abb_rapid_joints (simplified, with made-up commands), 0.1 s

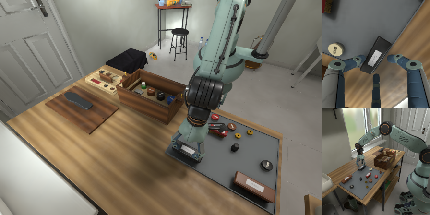R joints -9 49 70 -2 50 9, 610 95 76, 5 0 -100, 100 0 5, 58, tips 0 -37 146, 32 19 146, -32 18 146. Torso joints 268. Base. Camera 888 145 561, -59 -36 -72, -53 85 1
MoveAbsJ [-8.6,48.6,70.5,-1.8,49.9,9.4], v10, fine, tool0;
g_MoveTo 57.7;
Set_thumb [0.0,-36.9,146.2];
Set_index [32.1,18.7,146.0];
Set_middle [-31.7,18.1,146.4];
Set_torso [267.9];
Set_base [0.0,0.0,0.0];

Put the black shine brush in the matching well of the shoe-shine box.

MoveAbsJ [-8.6,49.6,70.5,-2.5,48.9,9.4], v100, fine, tool0;
g_MoveTo 83.8;
Set_thumb [0.0,-50.3,146.1];
Set_index [43.4,24.7,145.9];
Set_middle [-42.9,25.0,146.3];
Set_base [-0.1,0.1,0.0];
